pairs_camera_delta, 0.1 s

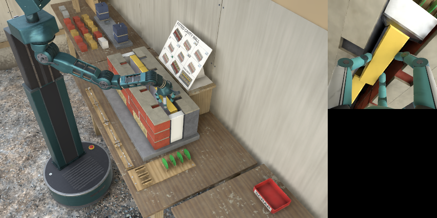R 14 -39 1830, 9 68 72, -88 39 -26, 62, tips 0 -37 154, 35 20 153, -35 20 153. Base. Camera 2245, 0 -73 -68

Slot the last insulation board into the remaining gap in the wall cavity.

position x=+0 y=+7 z=+7 rotation rx=+0.0 ry=+0.1 rz=-0.1 grip=-15 thumb thumb_x=+0 thumb_y=+22 thumb_z=-7 index index_x=-10 index_y=-6 index_z=-2 middle middle_x=+10 middle_y=-6 middle_z=-2 | base forward=+0 left=+0 turn_left=+0.0
